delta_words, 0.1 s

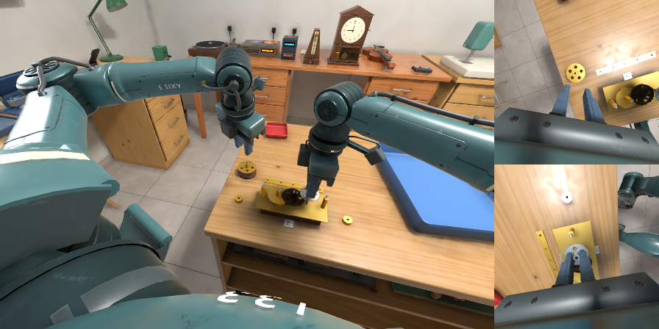R 149 354 309, 0 100 -1, -25 -1 -97, 12. L -9 313 422, 7 96 26, 69 14 -71, 26. Base. Head 38 42. Camera 443, 0 67 75, 100 0 0

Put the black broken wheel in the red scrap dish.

R right 2 up 27 close 5 L right 12 down 3 near 11 tipaway 1 ccw 4 tipright 1 B500500500 E499500
